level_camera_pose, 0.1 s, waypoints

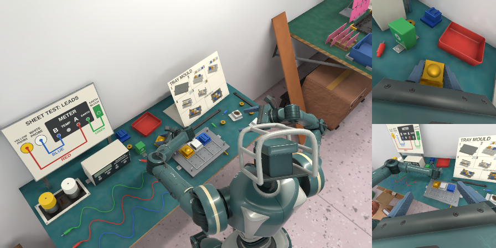R 304 991 850, -81 54 25, 30 1 95, 110. L -87 1332 981, -73 64 26, 33 0 94, 47. Base. Camera 1362, 3 77 64, 100 -4 0
R576748462419554525530501595110 L478833495427564526533500594047 B500500500

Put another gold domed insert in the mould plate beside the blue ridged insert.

L479827495427563526534500594037
